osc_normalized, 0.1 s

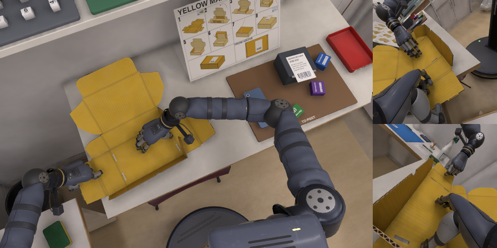R 510 15 874, 2 2 -100, 4 100 2, 96, tips 15 -12 122, 21 104 125, 3 110 124, -12 105 122, -28 102 104. L 502 296 877, 0 10 -99, 0 99 10, 32, tips 17 -14 108, 16 -79 108, 6 -43 74, -10 -40 66, -22 -39 60. Base. Camera 173 81 1945, 31 -18 -94, -49 -87 0

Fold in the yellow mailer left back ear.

[0.000, 0.000, 0.000, 0.000, 0.000, 0.000, -0.99, -0.006, 0.038, 0.006, 0.000, -0.025, 0.006, 0.007, -0.043, 0.000, 0.000, 0.000, 0.000, 0.000, 0.000, 0.000, -0.003, -0.029, 0.039, 0.117, -0.009, 0.006, 0.65, 0.000, 0.000, 0.000, 0.000, 0.000, 0.000, 0.000, 0.000, 0.000, 0.000, 0.000, 0.000, 0.000, 0.000, 0.000, 0.000, 0.000, 0.000]
